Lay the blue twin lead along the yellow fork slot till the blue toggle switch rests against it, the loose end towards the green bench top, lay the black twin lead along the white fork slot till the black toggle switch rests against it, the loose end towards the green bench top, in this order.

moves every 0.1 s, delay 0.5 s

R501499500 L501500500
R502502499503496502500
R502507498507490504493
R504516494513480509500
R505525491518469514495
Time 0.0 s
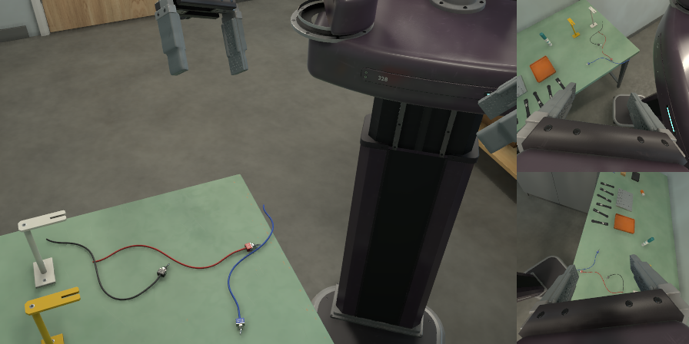C541 R481598410519573434429464439094e506497448 L565600382432573509534521592094e613498409

R505529489519462516500
R504529488518460517494
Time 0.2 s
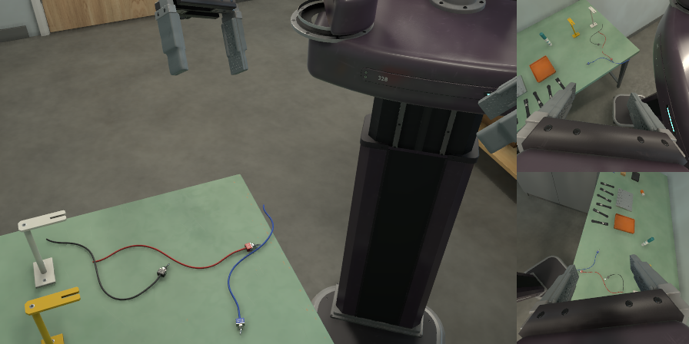C541 R481599410519574435430464438094e506497448 L565600382432573509534521592094e613498409

R503528487515461517500
R502527487512462515495 L501499500
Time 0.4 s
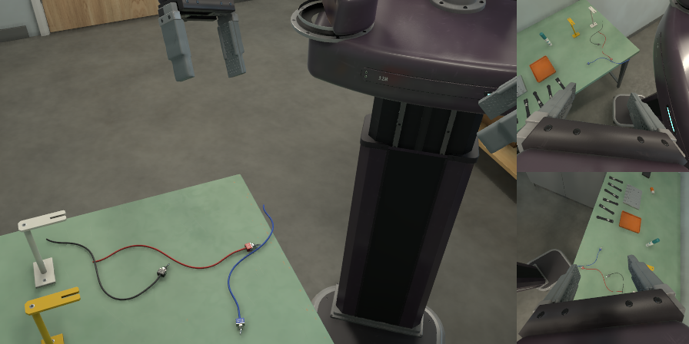C541 R482601409523579443438466429087e506497447 L565600383432573509534521592094e613498409

R502527487510464514500
R502528486508465513494
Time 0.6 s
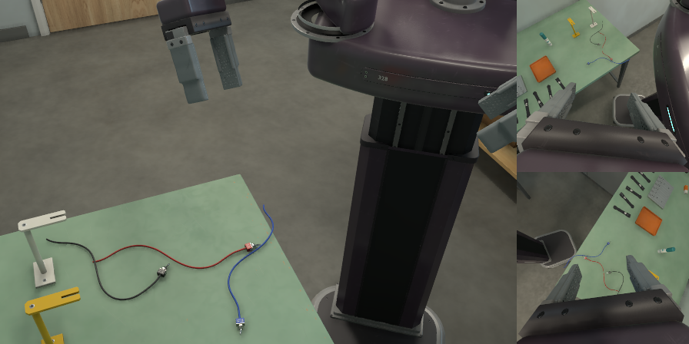C541 R483607407526589461463472411082e504498443 L565600383432573509534521592094e613498409

R502528485505465512500
R502527484503467510495
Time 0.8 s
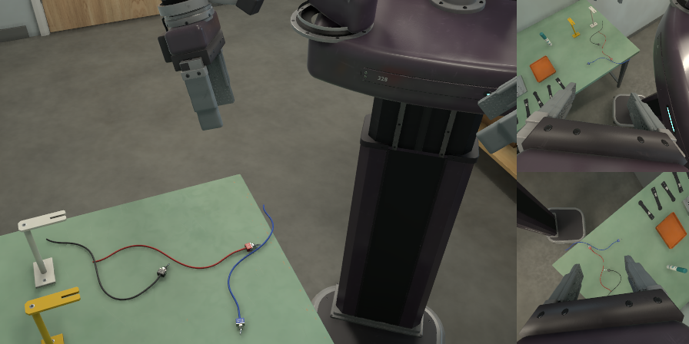C541 R483614405523595481496482402076e502499436 L565600382432573509534521592094e613498409

R502527484501469509500
R503527484499470507494
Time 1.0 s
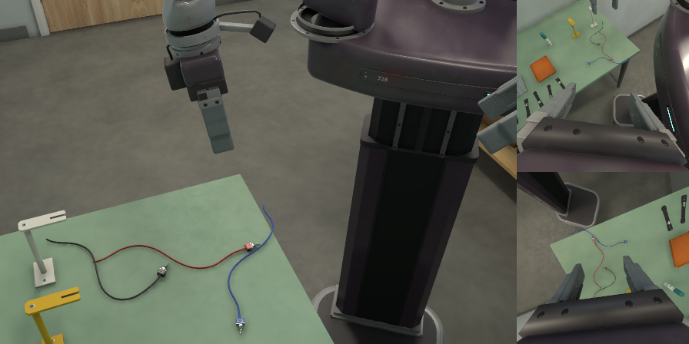C541 R483620402516599496526492404071e500502428 L565600382432573509534521592094e613498409

R503527483497472506500
R503527483495474505495
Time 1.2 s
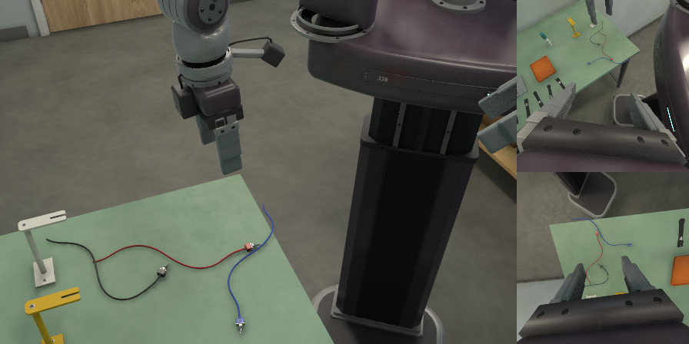C541 R484627398507600505551500414065e500505420 L565600382432573509534521592094e613498409

R503527482493477503500
R503526482491479501495
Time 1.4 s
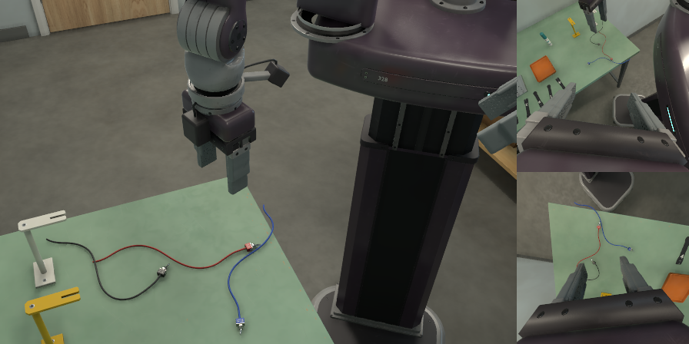C541 R484633394498600507571506429060e500509412 L565600382432573509534521592094e613498409

R504526482488480500500
R504526482487482500500
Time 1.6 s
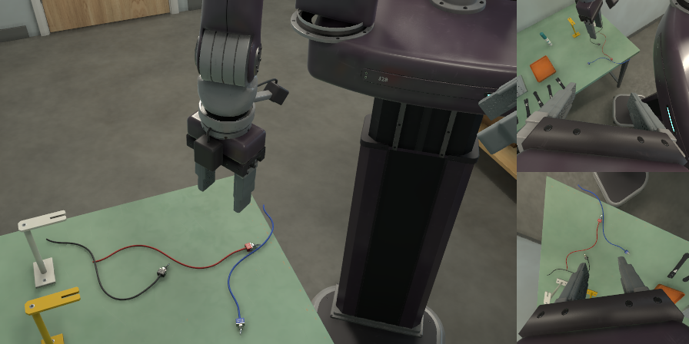C541 R484639390492600505584509447054e500514407 L565600382432573509534521592094e613498409

R504526482485485499500
R503526482483487498500
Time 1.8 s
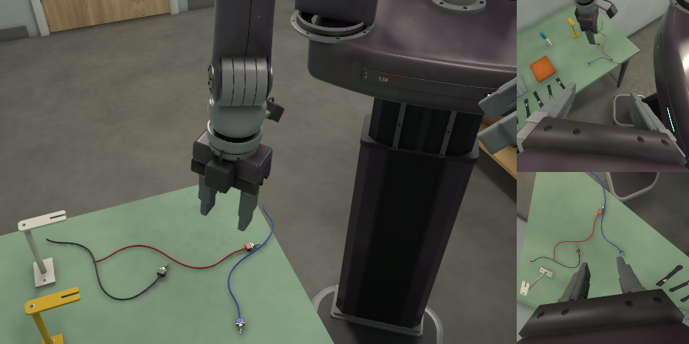C541 R485646386489599499593510464049e502520404 L565600382432573509534521592094e613498409

R503526482482488497500
R503526482480489497500e488539507 Le500500499
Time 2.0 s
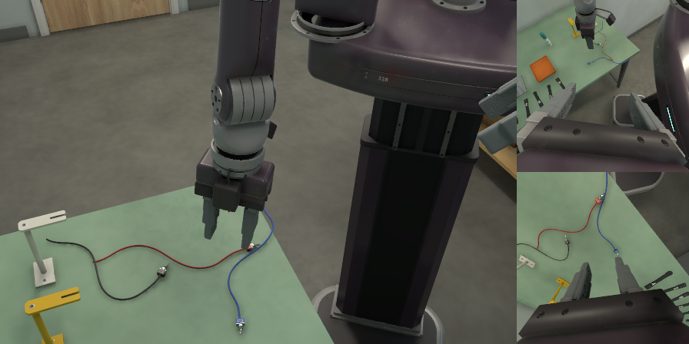C541 R486652381490599491597508479044e502526404 L565600382432573509534521592094e613498409

R502523485480491497500e484536501 Le500500498
R500519488482494498500e484532500 Le500500498
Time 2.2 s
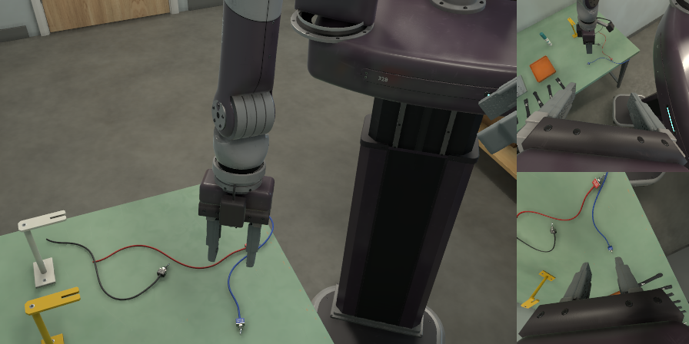C541 R487658377492598480599506491044e503534407 L565600382432573509534521592094e613498409

R499513492486497498500e486526500
R499507496489499498500e489518502 Le500501501
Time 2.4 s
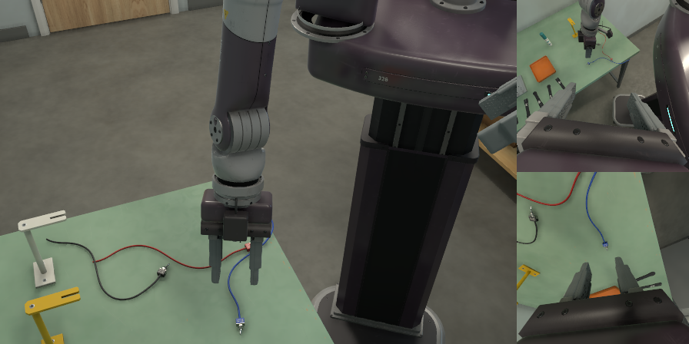C541 R488664372497594467600503501044e503542410 L565600382432573509534521592094e613498409

R499503499493500499500e493511502 Le500500499
hold
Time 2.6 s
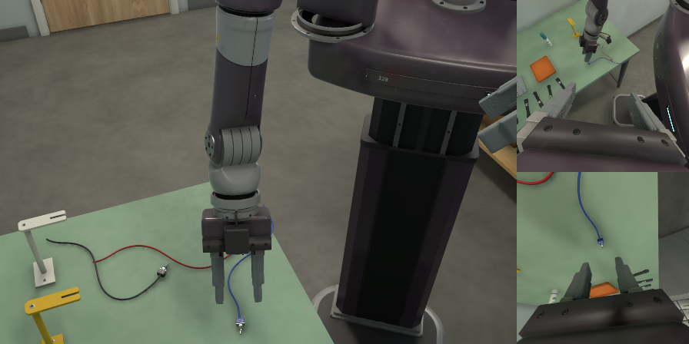C541 R490670368504589454600501509044e501550411 L565600382432573509534521592094e613498409

hold
hold
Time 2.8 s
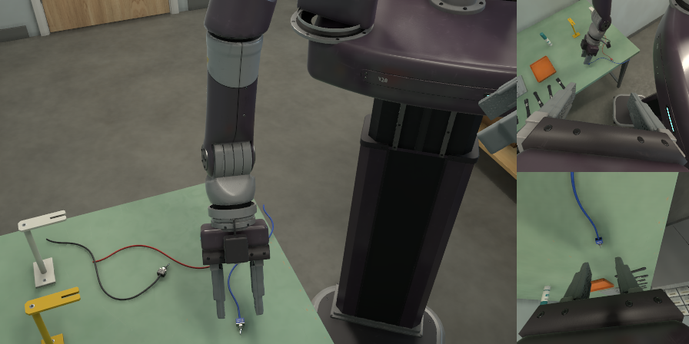C541 R490674365508582444599500514044e497558411 L565600382432573509534521592094e613497409

hold
hold
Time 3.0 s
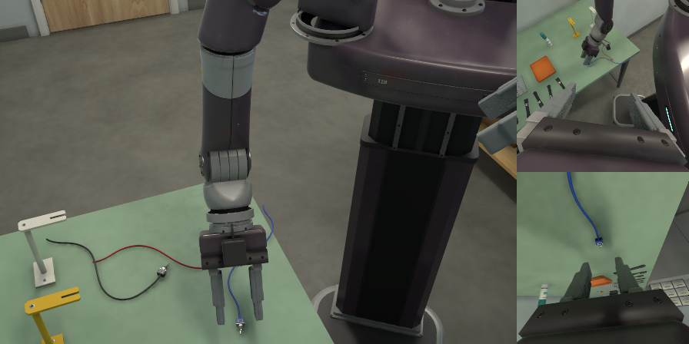C541 R490676364510578438599499514044e495562411 L565600382432573509534521592094e613498409

R501499501
R501498502
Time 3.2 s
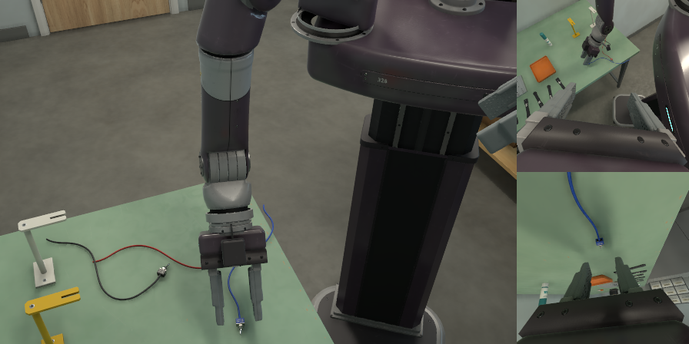C541 R490676364509577437599500514044e494563411 L565600382432573509534521592094e613497409

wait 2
R501501501500500500491
R501507505502500501500
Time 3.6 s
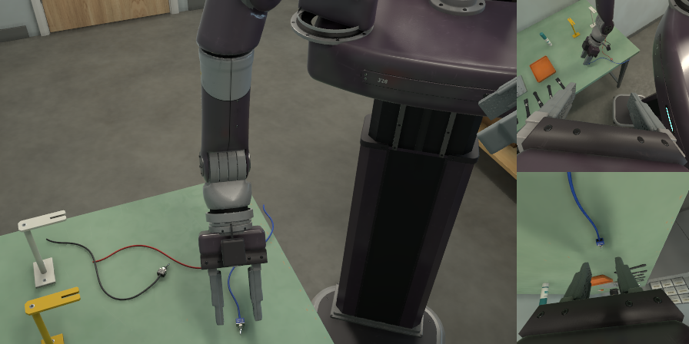C541 R490676364509577437599500514044e494563411 L565600382432573509534521592094e613497409

R501514508504500501490e495507492
R501517507504500501500e493509488
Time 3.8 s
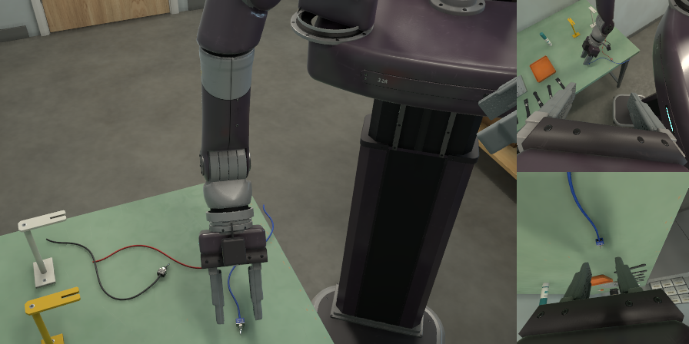C541 R490675365509577437599500514044e494563411 L565600382432573509534521592094e613497409

R500516504504500501500e495510490 Le500500499
R500510502
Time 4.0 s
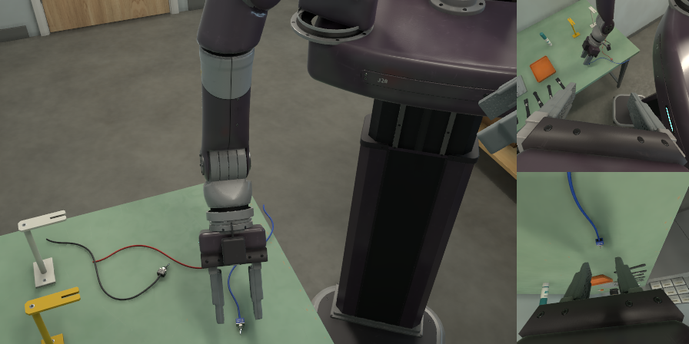C541 R490676365509577437599500514044e494563412 L565600382432573509534521592094e613497409

R501504501501501500500
R501501501
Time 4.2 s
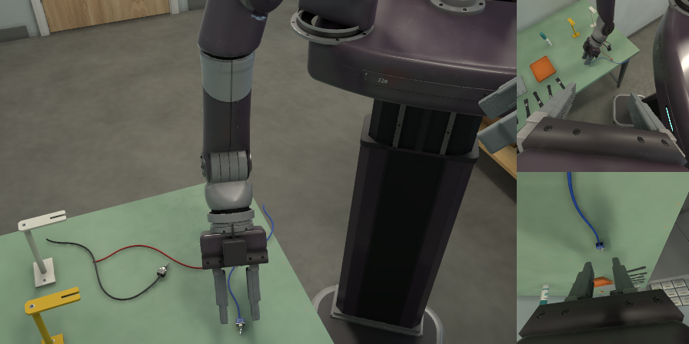C541 R490678366509579439599500514027e494564411 L565600382432573509534521592094e613497409

hold
hold
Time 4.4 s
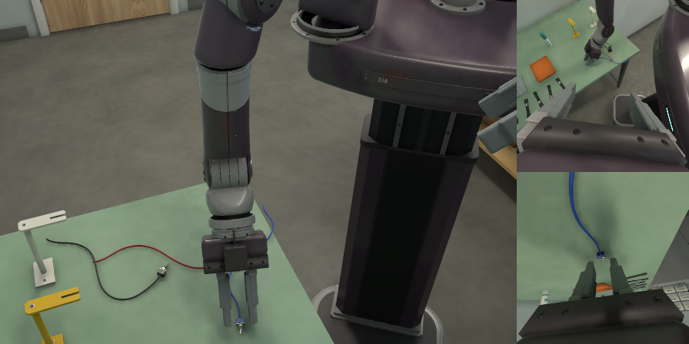C541 R490681367508580441599500514027e492566409 L565600382432573509534521592094e613497409

R500499501500500500472
hold
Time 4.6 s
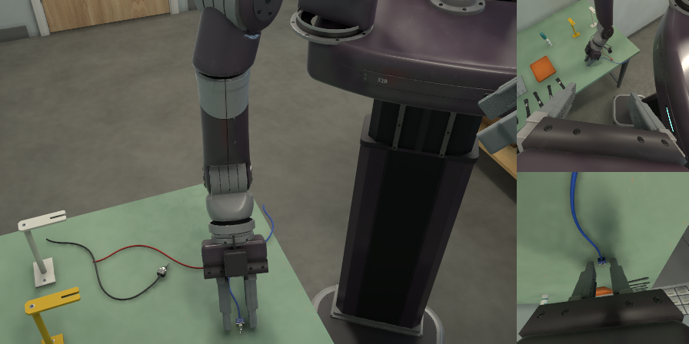C541 R490684367508581442599500514027e492568408 L565600382432573509534521592094e613497409

hold
hold
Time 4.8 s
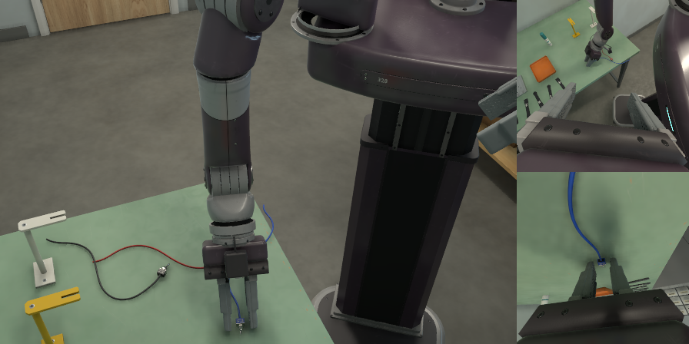C541 R490684367508582443599500513027e492568407 L565600382432573509534521592094e613497409

hold
hold
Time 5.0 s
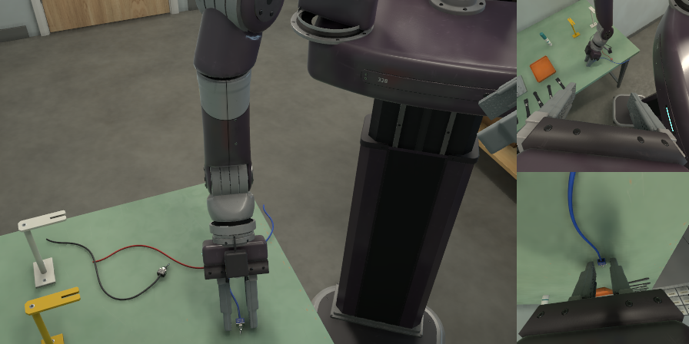C541 R490684367508582443599500513026e492568407 L565600382432573509534521592094e613497409

R502491499496504500500e502495499
R502480496491510500500e504490499 Le500500501
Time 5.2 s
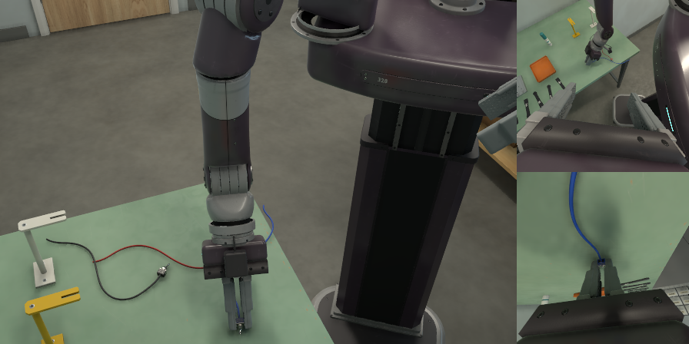C541 R490684367508582443599500513012e492568408 L565600382432573509534521592094e613497409

R500462494483519500500e507484498 Le501501501
R497447493476526501500e513481495 Le500501502
R487440496474528504500e516483494 Le500500501
R478442501474528507500e514489493 Le500500502
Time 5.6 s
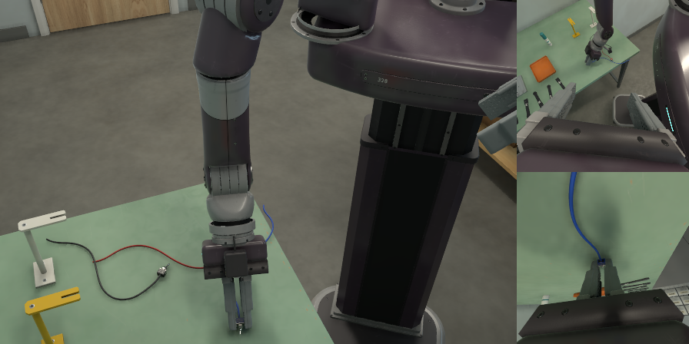C541 R490684367507581442599500513012e492568407 L565600382432573509534521592094e613497409

R466449505476526509500e508497495
R455457507478524511500e501505500
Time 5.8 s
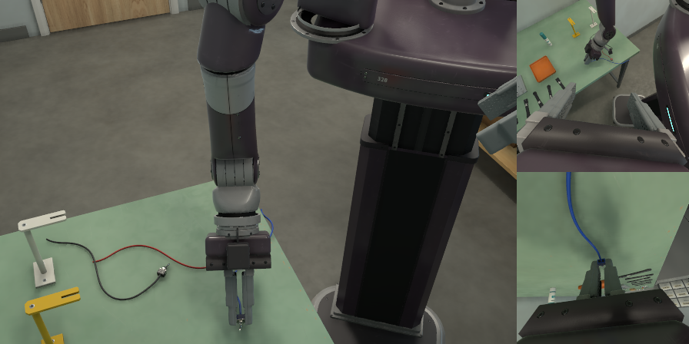C541 R490678366501576435600500502012e492566407 L565600382432573509534521592094e613497408

R446470507479522513500e492516500
R442482507481520513500 Le500500501
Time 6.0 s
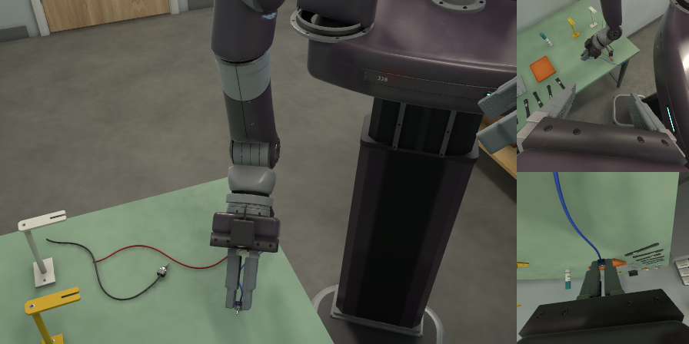C541 R489666365486563424598500481012e495561406 L565600382432573509534521592094e613497409

R442494503484518513500
R445504499487515512500
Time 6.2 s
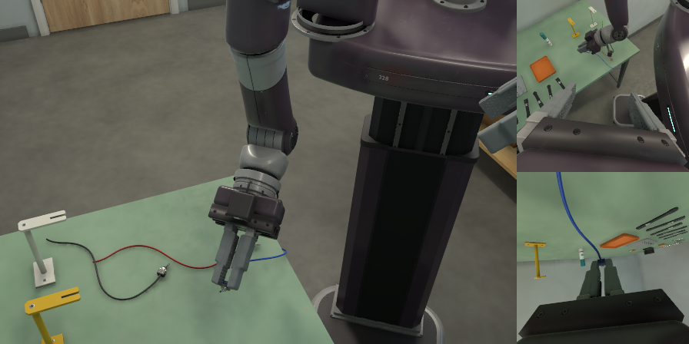C541 R483654365467548419593500462012e498557405 L565600382432573509534521592094e613498409

R456510495490511509500
R469512493494507506500
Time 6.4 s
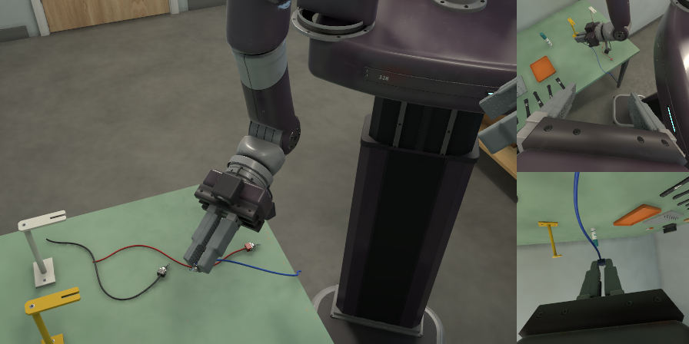C541 R476647366454536419587500451012e498558405 L565600382432573509534521592094e613498409

R481509495497503504500
R490506497498501502500
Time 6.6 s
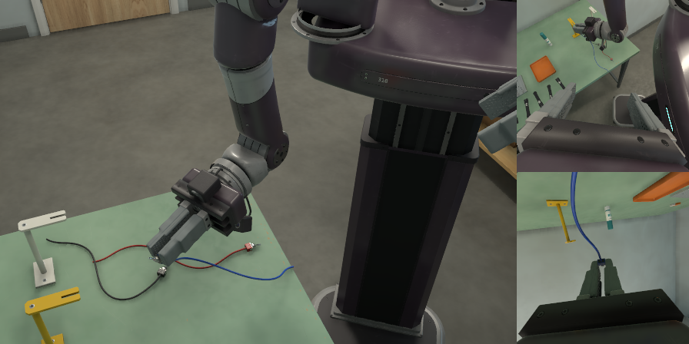C541 R460643367437516424577500436012e494563406 L565600382432573509534521592094e613498410

R496503499
R500500500
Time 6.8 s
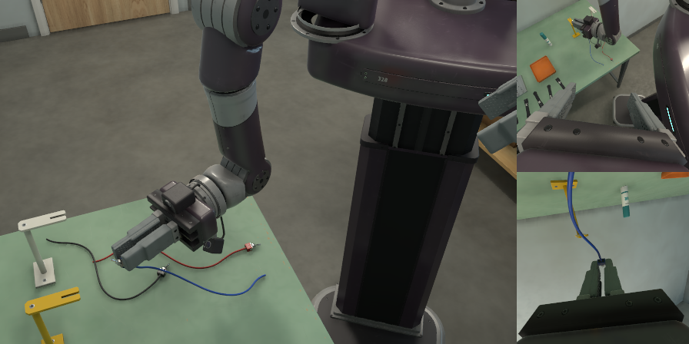C541 R448644366429503430570501429012e491572406 L565600382432573509534521592094e613498409

hold
hold
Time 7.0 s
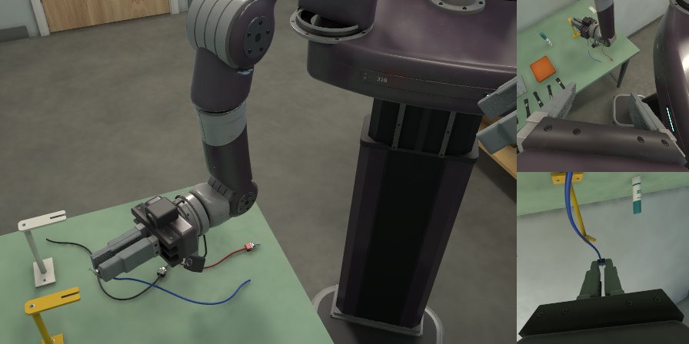C541 R442647364426497433567501426012e489579406 L565600382432573509534521592094e613498409

hold
hold
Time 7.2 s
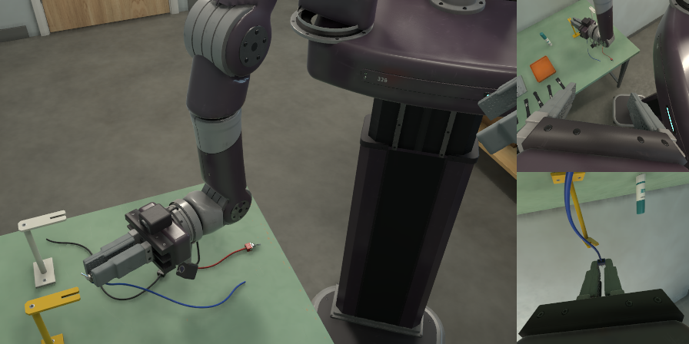C541 R440648364426496433567500426012e488582406 L565600382432573509534521592094e613498409

R493504497
R486508494
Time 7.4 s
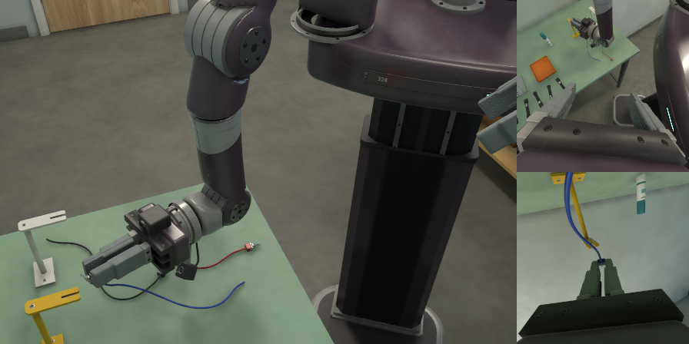C541 R440648364426496433567500426012e488582406 L565600382432573509534521592094e613498409

R487506496
R491502498
R492499498
R493498498
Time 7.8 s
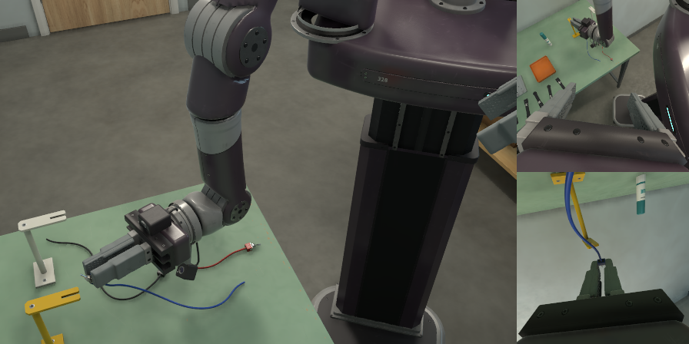C541 R440648363426496433567500426012e488582406 L565600382432573509534521592094e613498409

R492498497
R492498497
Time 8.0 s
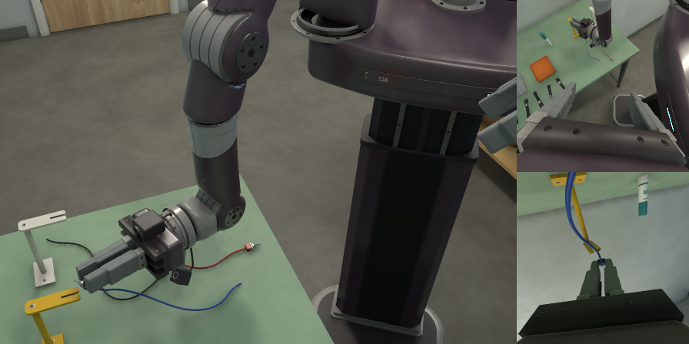C541 R437650362426495433567500426012e486585406 L565600382432573509534521592094e613498409

R494499498
R497500500
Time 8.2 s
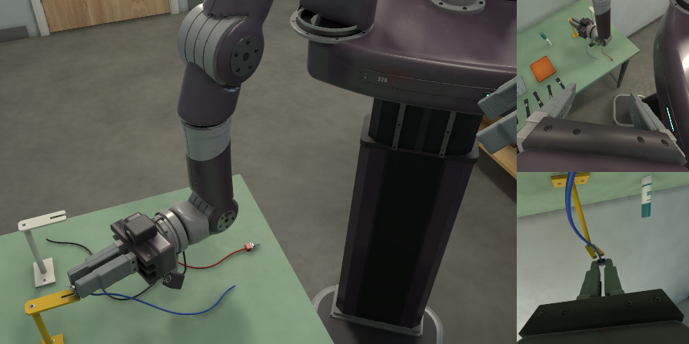C541 R435651361426496433567500426012e485585406 L565600382432573509534521592094e613498409

R501501501
R504502502
